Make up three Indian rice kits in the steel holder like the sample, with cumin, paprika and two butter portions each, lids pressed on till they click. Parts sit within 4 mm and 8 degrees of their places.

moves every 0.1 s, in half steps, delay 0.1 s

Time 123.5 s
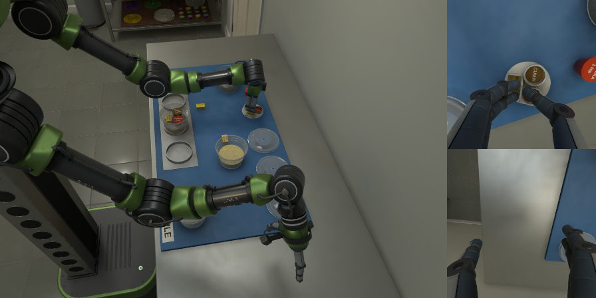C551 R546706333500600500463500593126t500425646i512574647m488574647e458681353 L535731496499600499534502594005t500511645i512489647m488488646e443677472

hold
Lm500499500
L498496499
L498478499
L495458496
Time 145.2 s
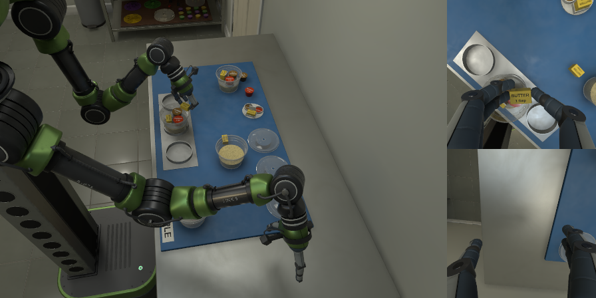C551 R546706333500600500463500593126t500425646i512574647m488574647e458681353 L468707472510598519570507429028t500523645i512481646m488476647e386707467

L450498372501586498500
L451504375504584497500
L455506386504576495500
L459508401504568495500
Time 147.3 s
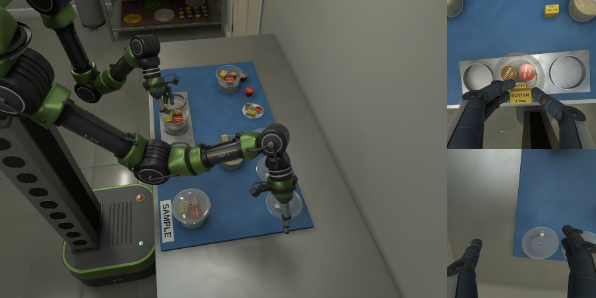C551 R541706367500600499464501593126t500425646i512574647m488574647e454681384 L452708473524597510501510400027t500523645i512482646m488476647e374707495

hold
hold
hold
hold
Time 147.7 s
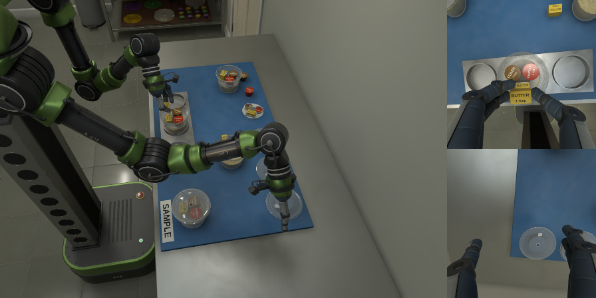C551 R541707366500600500464500593126t500425646i512574647m488574647e453681388 L451708472524596511501511401027t500523645i512482646m488476647e373707499

hold
hold
hold
hold
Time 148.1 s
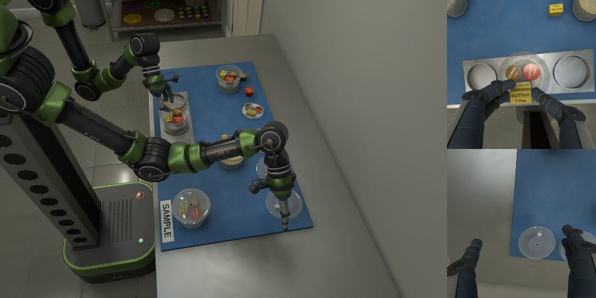C551 R541706368500600500464500593126t500425646i512574647m488574647e453681388 L451708474524596510501510401027t500523645i512482646m488476647e373707499

hold
L498500499
hold
hold
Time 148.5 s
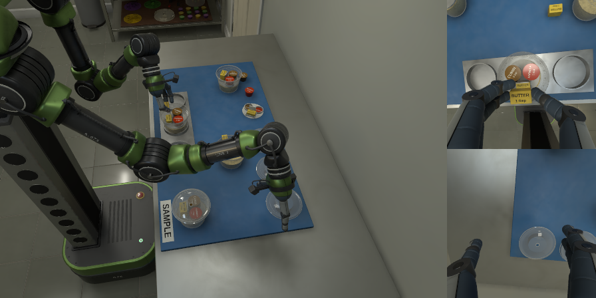C551 R541706367500600500464500593126t500425646i512574647m488574647e453681388 L451708473524596510501511401027t500523645i512482646m488476647e373707499

L496510503
L496522503
L497526501
L497522501
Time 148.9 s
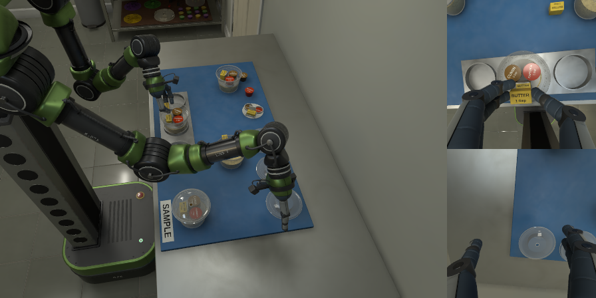C551 R541706367500600500464500593126t500425646i512574647m488574647e453681388 L451710473524597510501511401027t500523645i512482646m488476647e372707500

L497514501
L497510501
L497506501
hold
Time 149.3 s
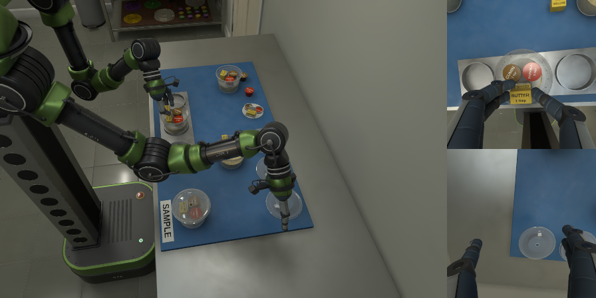C551 R541706367500600500464500593126t500425646i512574647m488574647e453681388 L451712473524596510501511401027t500523645i512482646m488476647e369707500

hold
hold
L497518501
L498534499
L498542499
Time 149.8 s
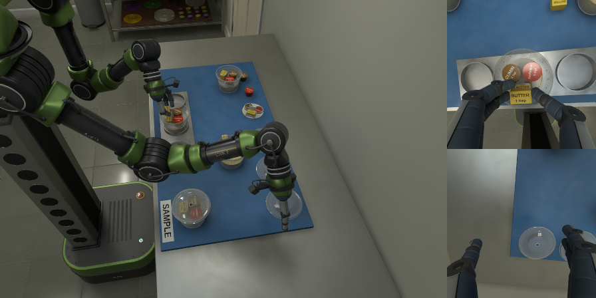C551 R541706367500600500464500593126t500425646i512574647m488574647e453681388 L451714473524596510501511401027t500523645i512482646m488476647e369707500

L499538502
L499530502
L499520502
L499512502498500499500
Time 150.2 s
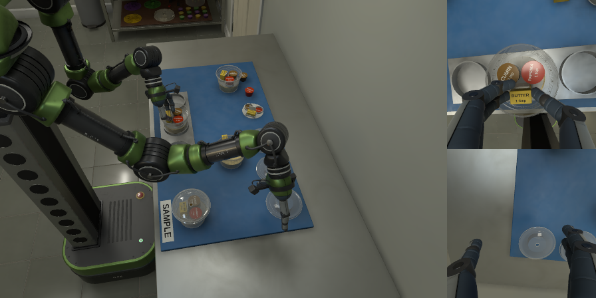C551 R541706367500600500464500593126t500425646i512574647m488574647e453681388 L451720473524596510501511401027t500523645i512482646m488476647e365707501

hold
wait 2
Lt500497500m500506498
Lt500499500m500502500
Lt500501500i500499500m500499500
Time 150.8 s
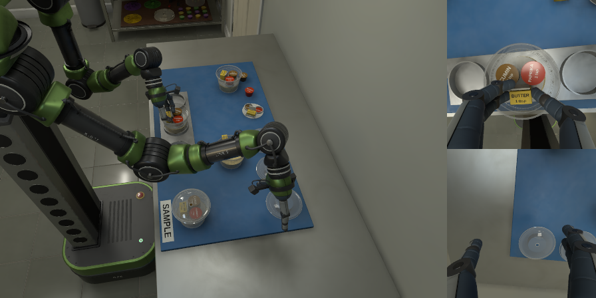C551 R541706367500600500464500593126t500425646i512574647m488574647e453681388 L452721473524596510501510400027t500523645i512482646m488476647e364707501

Lt500502500i500497500m500498500
Lt500503500i500496500m500497500
Lt500504500i500494501m500496500
hold
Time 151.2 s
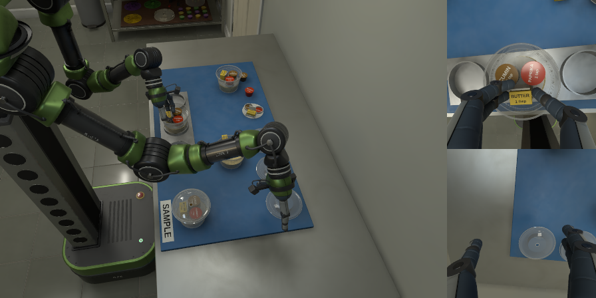C551 R541706367500600500464500593126t500425646i512574647m488574647e453681388 L452721473524596510501510400032t500526645i512480645m488473647e364707501

Li500495501m500498500
Li500496501
hold
L498496499i500497501m500498500
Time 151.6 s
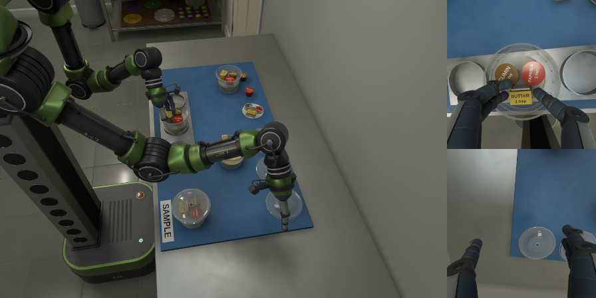C551 R541706367500600500464500593126t500425646i512574647m488574647e453681388 L452721473524596510501510401037t500528645i512476646m488472647e364707501

L497480501
L499460502
L504440506499498497500i500498500m500501500
L514430518498496495500
